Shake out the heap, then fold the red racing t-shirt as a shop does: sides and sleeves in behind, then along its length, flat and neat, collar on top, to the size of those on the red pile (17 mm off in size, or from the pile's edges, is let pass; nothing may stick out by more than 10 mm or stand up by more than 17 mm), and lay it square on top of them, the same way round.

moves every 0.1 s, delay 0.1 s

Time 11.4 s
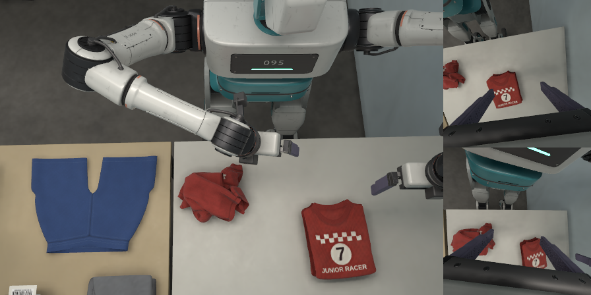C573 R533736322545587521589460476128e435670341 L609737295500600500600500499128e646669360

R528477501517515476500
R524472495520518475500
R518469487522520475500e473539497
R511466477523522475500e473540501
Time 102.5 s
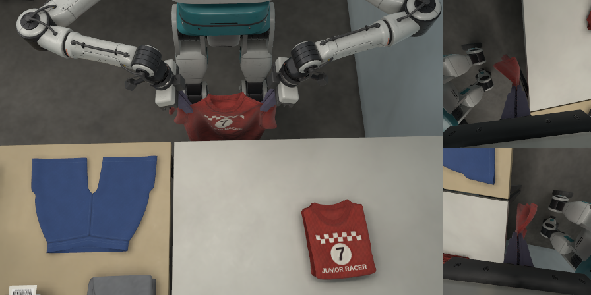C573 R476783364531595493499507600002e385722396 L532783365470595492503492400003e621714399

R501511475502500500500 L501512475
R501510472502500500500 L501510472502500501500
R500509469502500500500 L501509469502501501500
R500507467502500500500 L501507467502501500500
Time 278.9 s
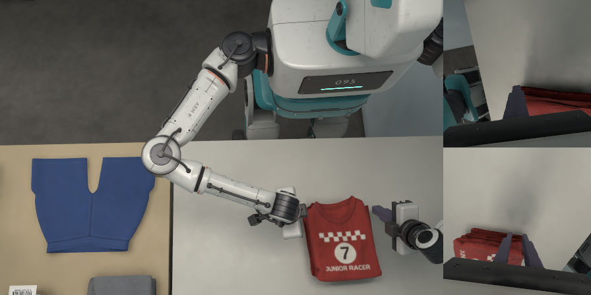C573 R553795286526597502490500599028e467716311 L613794292489589545508545411000e670713315

R500506500 L500505499e499502499
Le500503500
L500500500
hold
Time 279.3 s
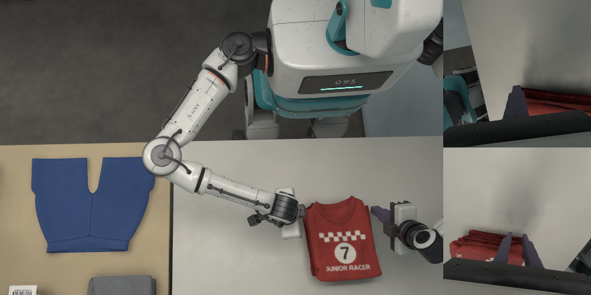C573 R553796286526597502490500599028e467717311 L613795292489589544507545411000e669714315

R500500500500500500486
R501501500 L498500500
R501502501500500500481 L496500500
R502502502 L496500500
R504502502
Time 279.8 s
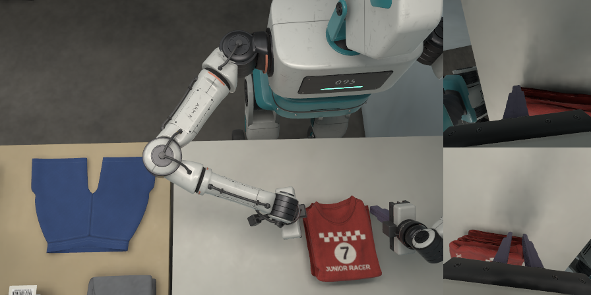C573 R553797286526597502490500599013e467717310 L612795292489589544508545411000e669714315

R504501501
R504500500 L499500500
R504499500 L498500500
R505499501 L497500500
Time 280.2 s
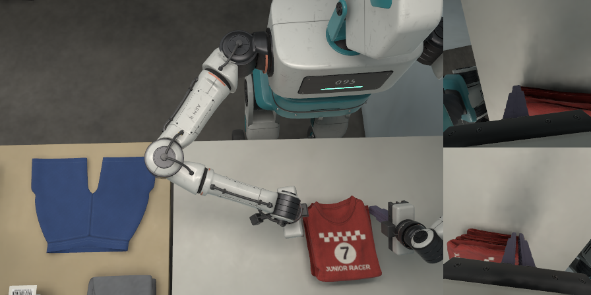C573 R555797286526597502490500599007e468718309 L611795292489589544507545411000e668714314

R507498501 L496500500
R508498501 L496500499
R508498500 L496499499
R508498500 L495499500
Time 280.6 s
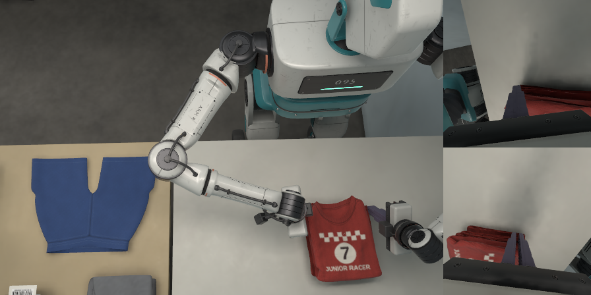C573 R558796287526597502490500599007e471718308 L609795292489589544507545411000e667714314

R507499501 L495499500
R509499501 L493498500
R509498501 L492498499
R510498501 L491498500
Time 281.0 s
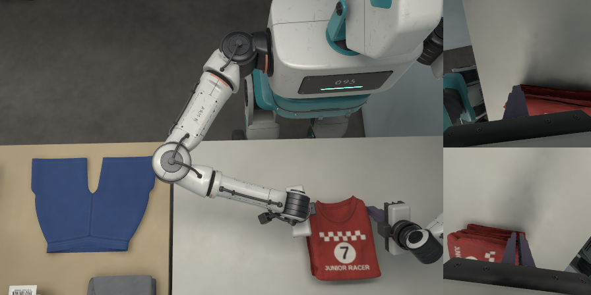C573 R559796287524597503490500599008e473717307 L609795292491589544509545411000e666714313

hold
L497500500
hold
hold
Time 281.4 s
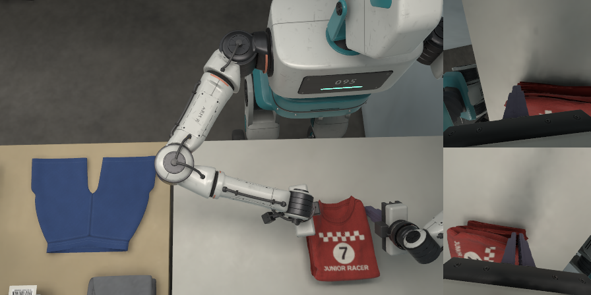C573 R562795287525597502490500599007e474717306 L607794292489589544508545411000e666714313

hold
hold
hold
R496501500 L504500501
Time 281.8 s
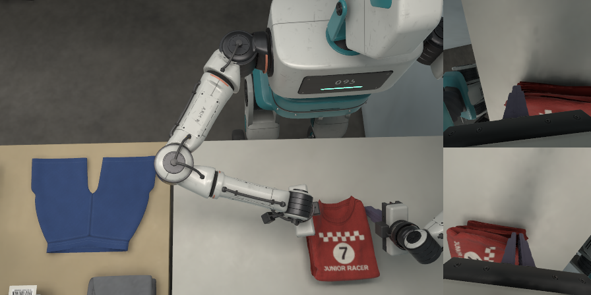C573 R562796287526597502490500599007e473718306 L607794292489589544507545411000e666714313

R492501499 L507500501
R488500499 L510500501
R487499498500500500497e495500504 L511499500e506495504
R489496497500500501500e493495504 L510495499
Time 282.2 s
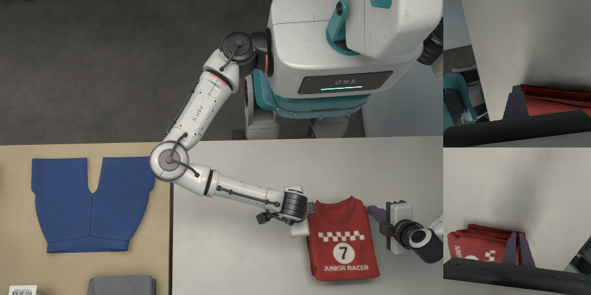C573 R557796286526597502490500599007e470717309 L611794292489589544507545411000e669713314

R491491497500500501500e497491502 L507490498499500500500
R493485495500500502500 L505484496498500500500
R494481494500500503500 L505481494498500499500
R496478493500500502507 L503480493498500499500
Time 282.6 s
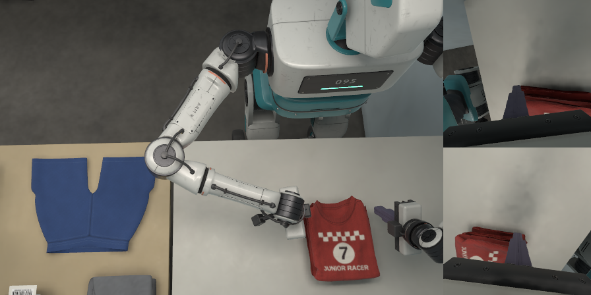C573 R554789284523597502490500599000e469713309 L614788290489590542508543410000e671709316

R498478492500500502500 L502480492498500500500
R499480491499500503500 L501482492497500500500
R500482492499500503500 L501483492496500500500
R501483491500500503495 L501484492496500499500
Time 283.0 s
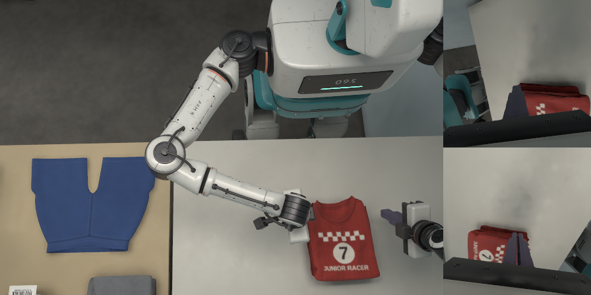C573 R553780281519598502490500599004e471709308 L614780287489592538508538408000e671705317

R501483490500500503500 L500484491496499499500
R501484490500500503500 L500484490495499500500
R501484490500500502500 L501485489495500500500
R502483489499500502500 L501485488495500499500
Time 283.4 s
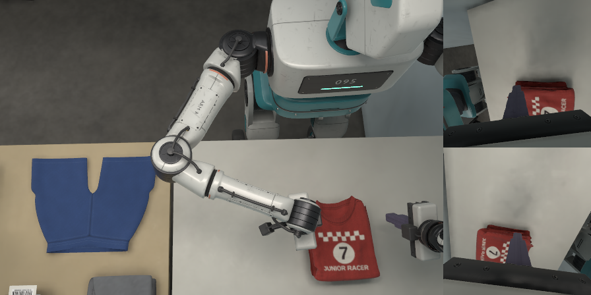C573 R554773276515599502490500599000e475705306 L615772282490595531509532406000e672701317

R502484488499500503500e512488496 L500485488496500499500
R503486489500500503500e513488496 L500486490496500500500
R503488490500500502500 L500489491497500500500
R502491492 L500492493497500499500e497492500
